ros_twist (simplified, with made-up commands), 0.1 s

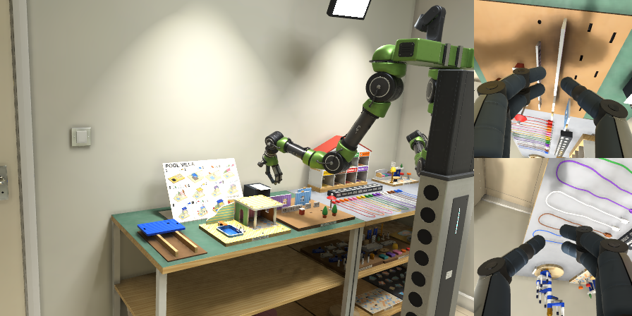R 307 -570 204, 15 -29 -94, 90 44 1, 18, tips 0 -18 145, 12 17 147, -12 17 147. L 616 308 179, -13 -24 -96, 99 -4 -12, 18, tips 0 18 146, 12 -17 146, -12 -17 147. Base. Camera -926 1640 680, 80 -56 -19, -57 -82 5

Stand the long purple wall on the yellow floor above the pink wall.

right_twist: {linear: {x: 0.004, y: 0.001, z: 0.009}, angular: {x: 0.36, y: 0.25, z: 0.51}}
right_gripper: {position: 0.018}
right_thumb: {thumb_x: 0.000, thumb_y: 0.000, thumb_z: 0.000}
right_index: {index_x: 0.000, index_y: 0.000, index_z: 0.000}
right_middle: {middle_x: 0.000, middle_y: 0.000, middle_z: 0.000}
left_twist: {linear: {x: 0.002, y: -0.029, z: -0.149}, angular: {x: 0.00, y: 0.00, z: 0.00}}
left_gripper: {position: 0.018}
left_thumb: {thumb_x: 0.000, thumb_y: 0.000, thumb_z: 0.000}
left_index: {index_x: 0.000, index_y: 0.000, index_z: 0.000}
left_middle: {middle_x: 0.000, middle_y: 0.000, middle_z: 0.000}
cmd_vel: {linear: {x: 0.000, y: 0.000}, angular: {z: 0.00}}
